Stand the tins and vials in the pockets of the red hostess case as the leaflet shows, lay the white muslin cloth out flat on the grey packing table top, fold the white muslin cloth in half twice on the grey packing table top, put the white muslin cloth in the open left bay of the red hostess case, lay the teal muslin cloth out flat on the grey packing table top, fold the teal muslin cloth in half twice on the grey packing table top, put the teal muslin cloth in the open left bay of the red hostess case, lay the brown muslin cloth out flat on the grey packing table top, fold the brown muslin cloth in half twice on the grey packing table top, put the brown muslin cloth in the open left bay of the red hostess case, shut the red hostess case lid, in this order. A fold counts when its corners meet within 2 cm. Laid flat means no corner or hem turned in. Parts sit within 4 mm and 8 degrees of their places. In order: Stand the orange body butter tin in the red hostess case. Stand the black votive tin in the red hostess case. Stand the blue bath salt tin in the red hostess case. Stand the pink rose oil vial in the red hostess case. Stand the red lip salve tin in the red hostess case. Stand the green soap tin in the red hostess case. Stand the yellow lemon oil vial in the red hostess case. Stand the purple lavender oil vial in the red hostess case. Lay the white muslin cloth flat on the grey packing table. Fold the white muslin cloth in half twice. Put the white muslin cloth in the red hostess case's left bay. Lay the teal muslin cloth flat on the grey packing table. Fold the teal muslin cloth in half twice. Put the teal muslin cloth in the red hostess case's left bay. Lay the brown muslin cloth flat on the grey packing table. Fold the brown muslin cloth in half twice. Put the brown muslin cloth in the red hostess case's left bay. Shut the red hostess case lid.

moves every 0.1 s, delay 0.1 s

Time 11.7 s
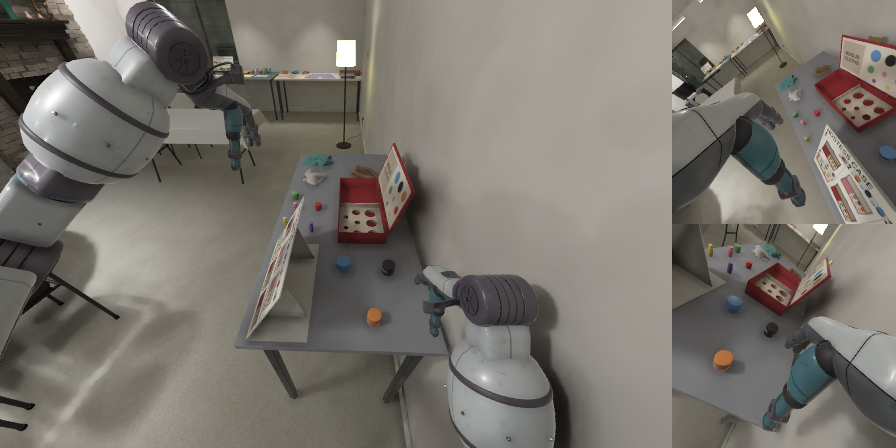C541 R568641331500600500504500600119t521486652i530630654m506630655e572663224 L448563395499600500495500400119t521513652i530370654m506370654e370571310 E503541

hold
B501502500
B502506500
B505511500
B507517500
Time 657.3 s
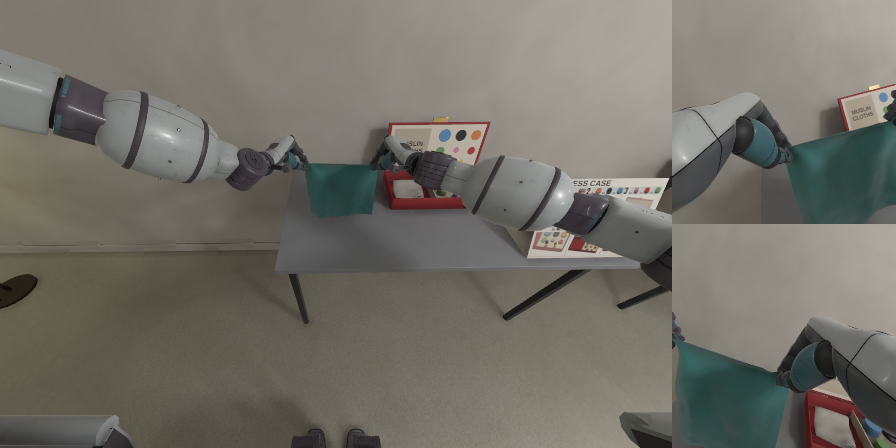C548 R540611421458579545500450587000t521547654i525565655m509556578e650572298 L478610422542578546500550414000t520453655i527436655m509444578e385510320 E500548

hold
R500500501
R500502504 L500501504
R500504507 L500503508e496511501
R500508511 L500506513500501500500e493519501
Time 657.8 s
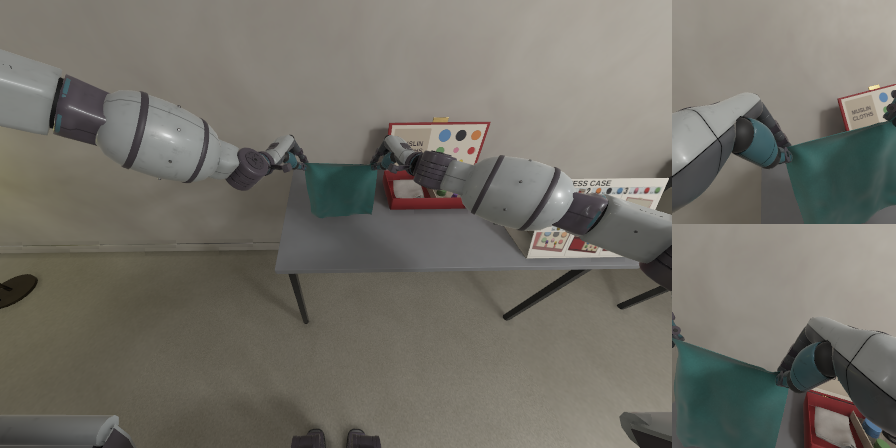C548 R540611421458579545500450587000t521547654i525565655m509556578e649572299 L478610422542578546500550414000t520453655i527436655m509444578e385510320 E500548

R500512514 L498510516500502499500e496520503
R499516515 L499514515500502499500e500519505
R499521512 L500520510500502500500e501520506
R500523504500500500500 L501521498
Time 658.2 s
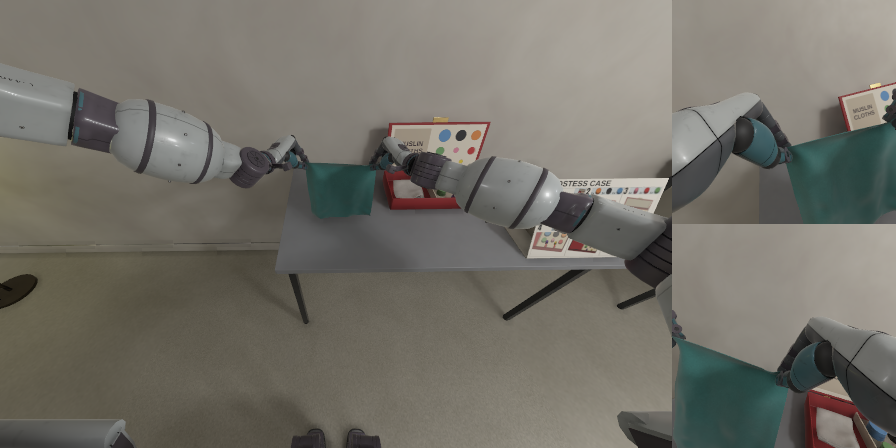C548 R540616427458579545500450587000t521547654i525565655m509556578e647575301 L478615428543579544498550413000t520453655i527436655m509444578e384518322 E500548

R500521495 L500519487
R501518487 L500517481e489518495
R500518482 L500518480e485524493
R500518480 L499518480e486522493
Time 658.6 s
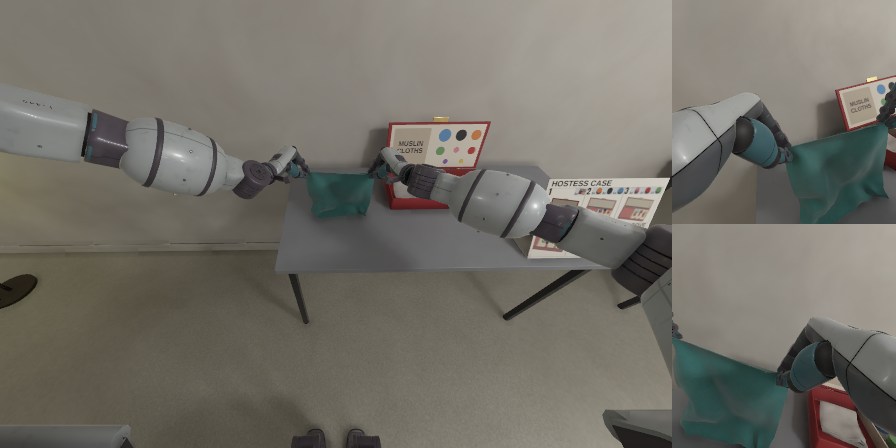C548 R540625426458579545500450587000t521547654i525565655m509556578e645581299 L478623424543579544497550413000t520453655i527436655m509444578e382525322 E500548

R499519480 L499518480e487521492
R501517482 L500517481e486523491
R501517481 L500518481e489521493
R501519480500500500500 L500520480e492519495
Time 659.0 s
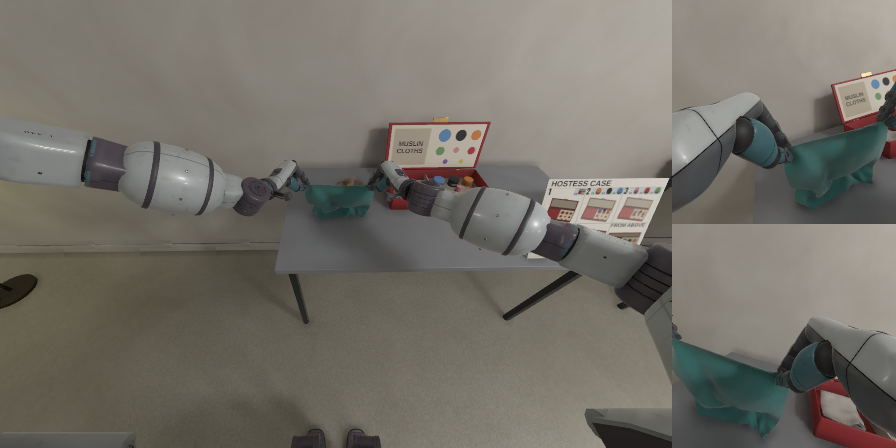C548 R540632417458578545500450587000t521547654i525565655m509556578e648586294 L478630416543579544497550414000t520453655i527436655m509444578e377534318 E500548

R500516481 L501517481e491521492
R500518482 L500519481e489525490
R500520482 L499520481e491523492
R500520482 L500520482
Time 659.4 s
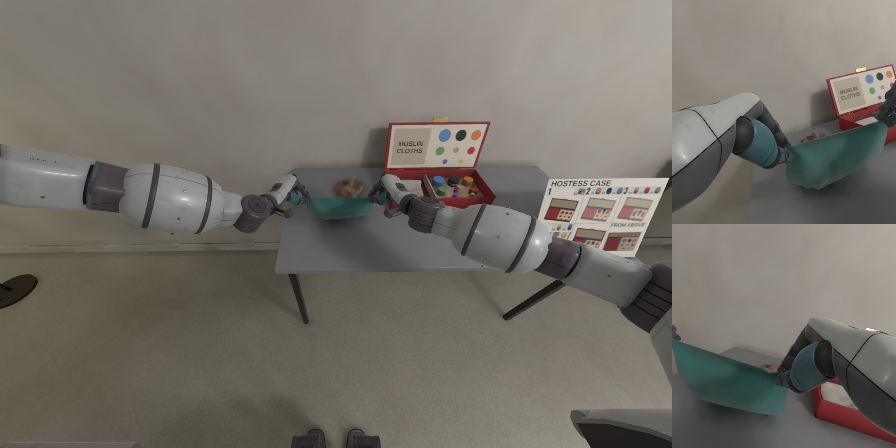C548 R540639410458578546500450586000t521547654i525565655m509556578e649591288 L478637408543579544497550413000t520453655i527436655m509444578e372543315 E500548

R500518483 L500518482
R500518482 L500519482e494520492
R500520481 L500520481e492525489
R500518482 L500519481e493522490
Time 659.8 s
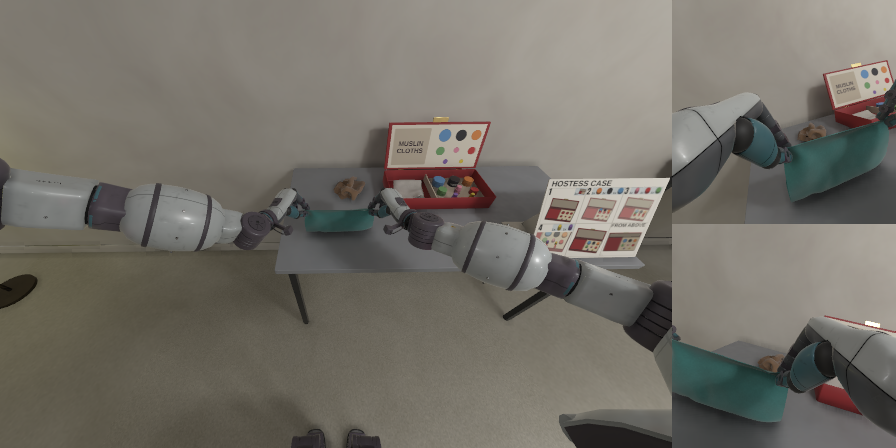C548 R540648401458579545500450587000t521547654i525565655m509556578e650596282 L478647399543579544497550413000t520453655i527436655m509444578e370551312 E500548

R500518482 L499519481
R500519482 L500519482
R501520482e501509487 L501520482
R500519482e501508488 L501519482
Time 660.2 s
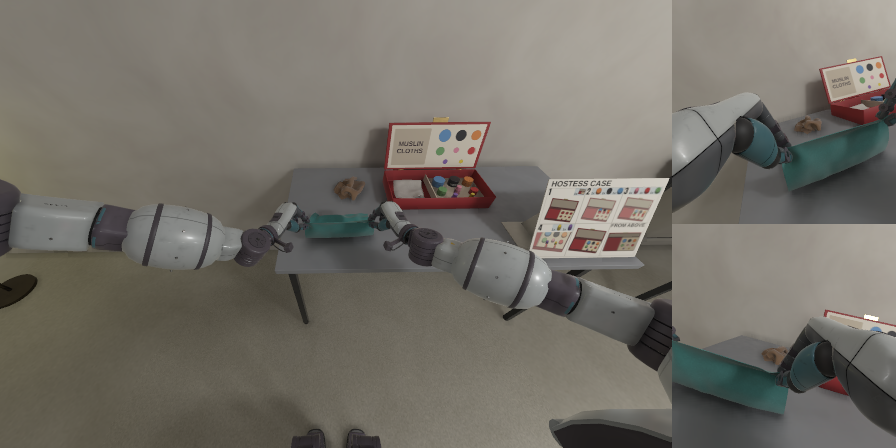C548 R540655394458579545500450587000t521547654i525565655m509556578e651601276 L478654392544578544497550413000t520453655i527436655m509444578e368559309 E500548

R500518482e501509487 L500520481e496519492
R500519482e501510486 L499520481e494524487
R500518482e500510486 L499519481e495521488
R500518482e500509486 L500517482
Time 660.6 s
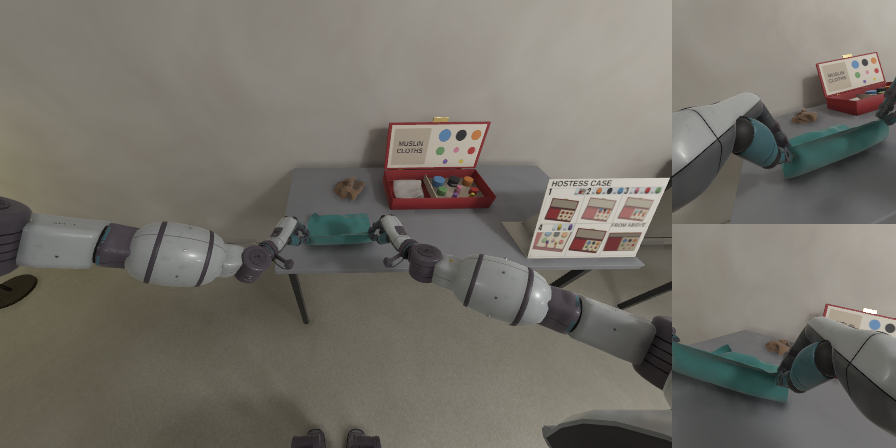C548 R540664385458579545500450587000t521547654i525565655m509556578e651605270 L478663383544579544497550413000t520453655i527436655m509444578e367567306 E500548

R500520482e500510486 L501519481
R501520482e499510486 L501520481
R500518483e499508486 L500519482
R500515484e499507488 L500516485
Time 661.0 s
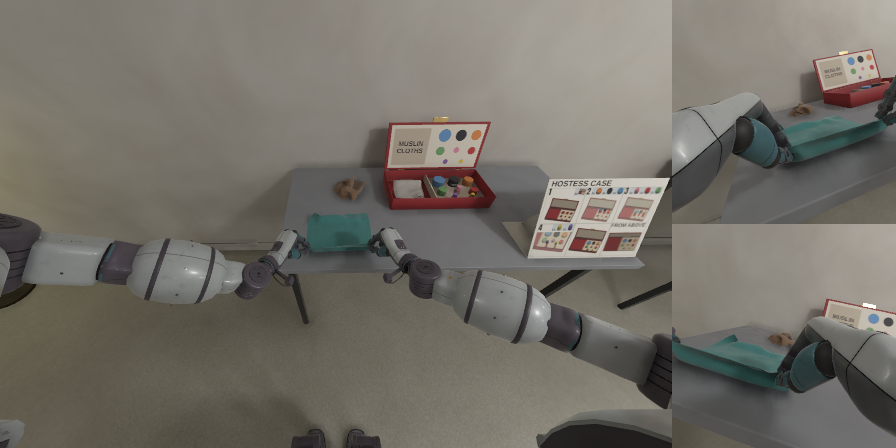C548 R540671378458579545500450587000t521547654i525565655m509556578e651609264 L478670376544578544497550413000t520453655i527436655m509444578e366573303 E500548

R500513486e500506490 L499514487
R500510490e500505493 L500511490
R500505494e500502495 L500506494
Re500501497 L500503497
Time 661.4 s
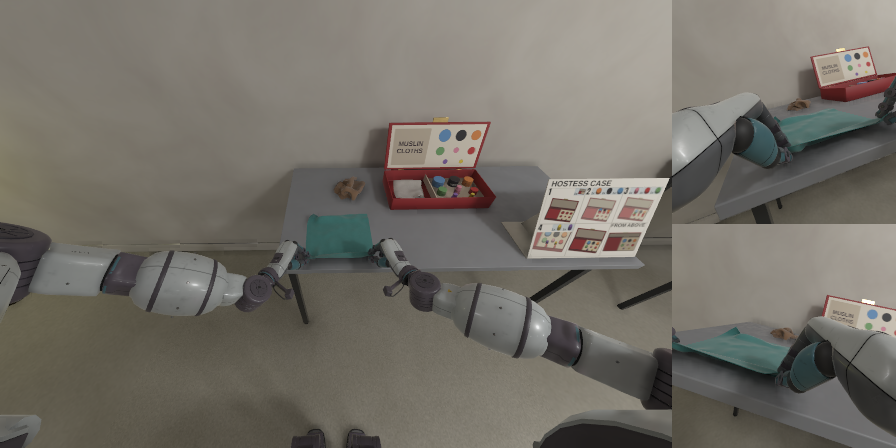C548 R541677372458579545500450587000t521547654i525565655m509556578e651612260 L478677369544578544497550413000t520453655i527436655m509444578e367577302 E500548

hold
R500501500
hold
hold
hold
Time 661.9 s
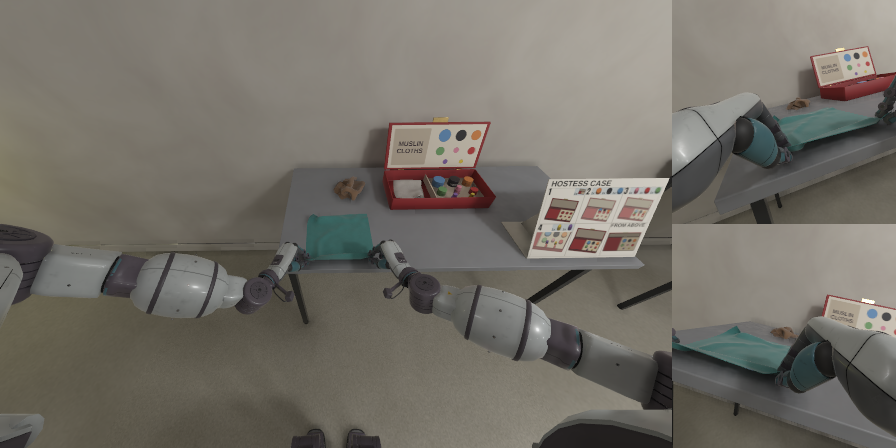C548 R540678371458579545500450587000t521547654i525565655m509556578e651612259 L478678368544578544497550414000t520453655i527436655m509444578e367578302 E500548

R500500499 L500500499
R500500498 L500500498
R500500497 L500500497
R500500496 L500500496
R500500494 L500500495e497503495
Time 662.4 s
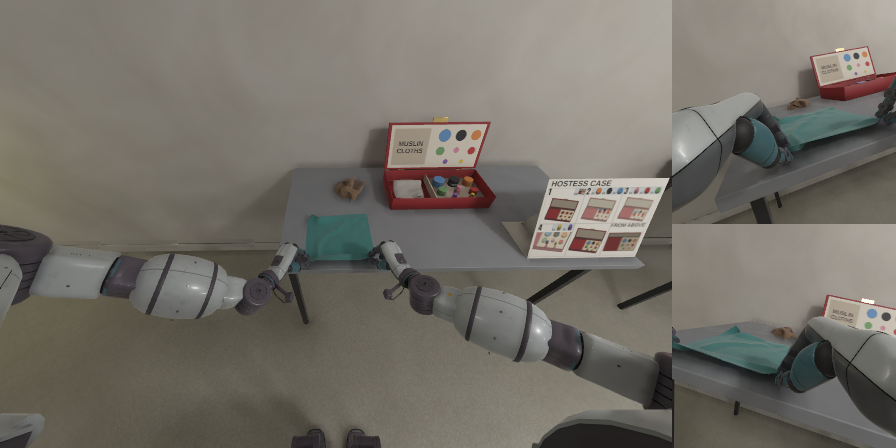C548 R540679370458579545500450587000t521547654i525565655m509556578e651612259 L478678367544578544497550413000t520453655i527436655m509444578e367578302 E500548

R500500493 L500500494e496506492
R500500494 L500500495e495507491
R500500495 L500500496e496506492
R500500497 L500500497e497504495
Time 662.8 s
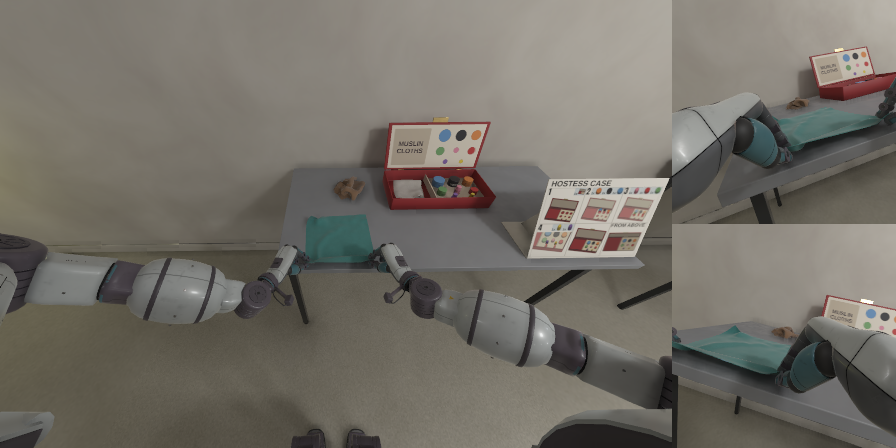C548 R540678367458579545500450587000t521547654i525565655m509556578e652612257 L478678365544578544497550413000t520453655i527436655m509444578e365580299 E500548

Le499502497
Lt502483495i500513495
R500499500 L500499500i501513495
hold
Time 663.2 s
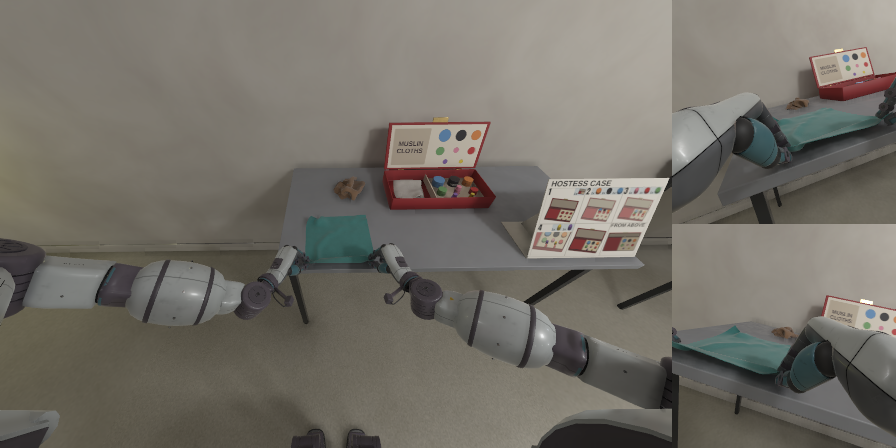C548 R540678367458579545500450587000t521547654i525565655m509556578e652612257 L478678365544578544497550414000t519454655i525436655m509444578e364581298 E500548

Lt503482495
Li502513495
hold
Ri502486495
R500500501t501509497i501493498m500500503 L499501501t503489496i500505498m500501503
R499501502t500496499i498510501m500500507 L499502501t502503498i498490500m500502509
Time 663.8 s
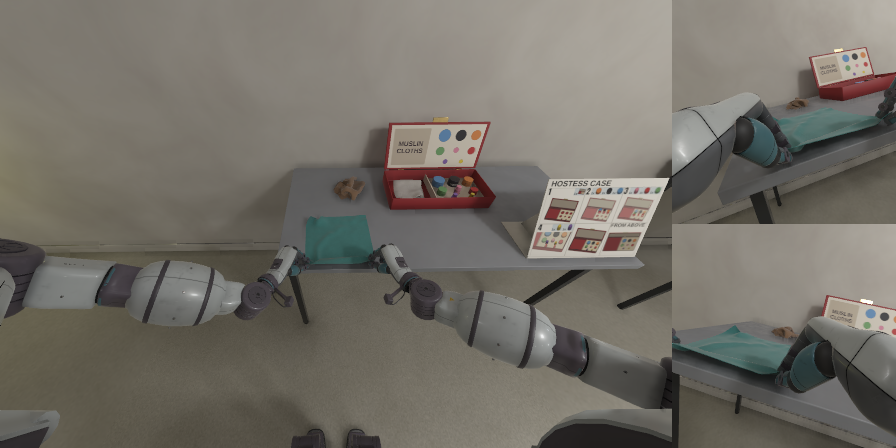C548 R540678366458579545500450587000t521547654i525565655m509556578e652612257 L478678365544578544497550413000t520454655i526438654m509444578e364581298 E500548

R499500502t500486499i498516500m500499513 L499501500t502511499i497481501m500499510
R500499500t500485499i497519500 Lt502513500i497479500m500500511
R502498499i498515499m500500507 L498498499t501515500i498485500
R503499497t500493500i499506499 L498499497t500513500i499495500m500500502
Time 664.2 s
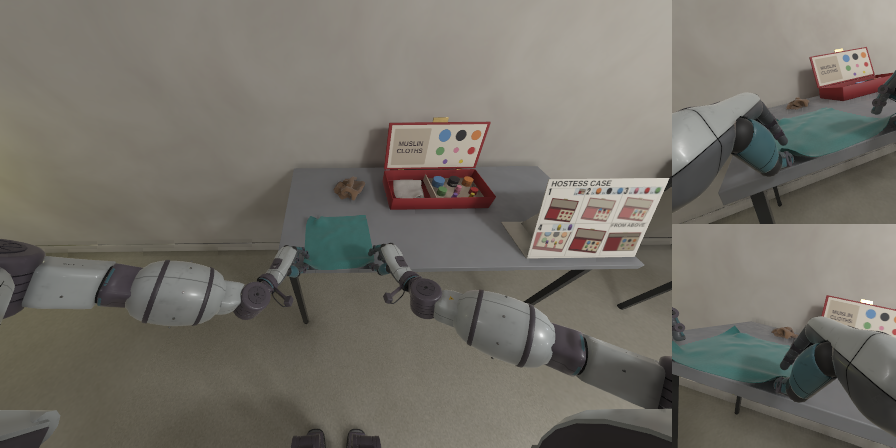C548 R540678367458579545500450587008t521538653i523578656m509554590e652612257 L478678365544578544498550414006t522459653i524422655m509445589e364581297 E500548

R503499496t500494500m500500501 L497500495t499512500m500500501
R503499495 L497500494t498510500
R504498494t499496501 L496499493
R505497492 L496497493t499499501
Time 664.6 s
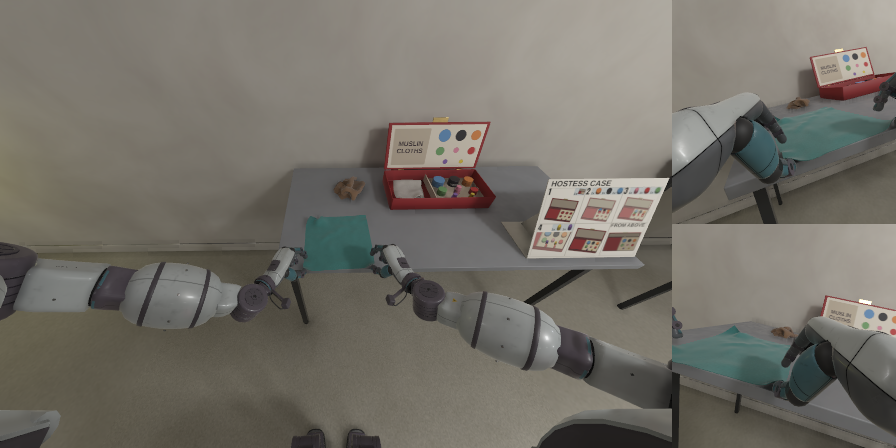C548 R542678365458579545500450587017t522532652i523584655m509555593e653611256 L477677363544578544497550413022t522473653i523416655m509445593e363580296 E500548

R506496491e507492495 L494496492t500494501
R507495490t500502500e508491495 L493495490
R508491491t500503500e509489494 L493491490t500496500
R507488490e510488493 L493488490
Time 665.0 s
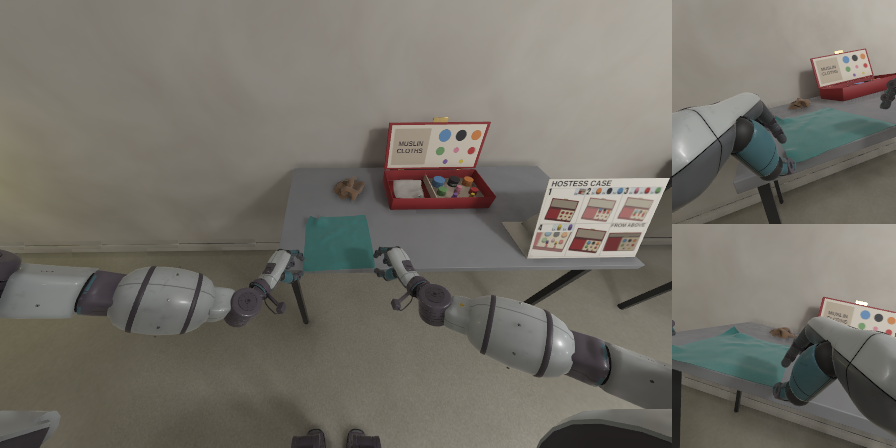C548 R544675361458579545500450587018t521530653i523584655m509555593e656608253 L474675359544578544497550413017t522468654i523416655m509445593e360579293 E500548

R508483492e511485494 L492482491
R507480492e511483496 L493479492
R506475495e511481498 L494475495
R504474496e510482499 L495475497
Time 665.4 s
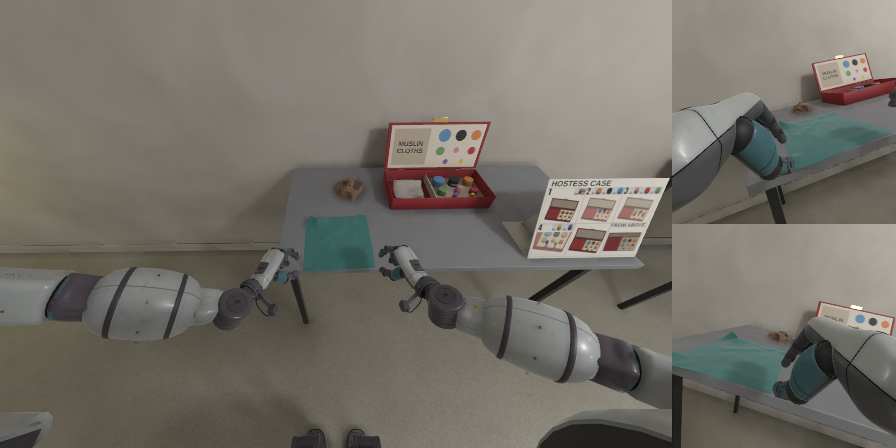C548 R548667358458579545500450587016t521532653i523584655m509555593e660602251 L471667355544578544498550414016t522468654i523416655m509445593e355575288 E500548

R503479498e508486500 L497479498
R502485500e505490501 L499485499
R501492501e503495501 L500492500
Re501498500 L500497501
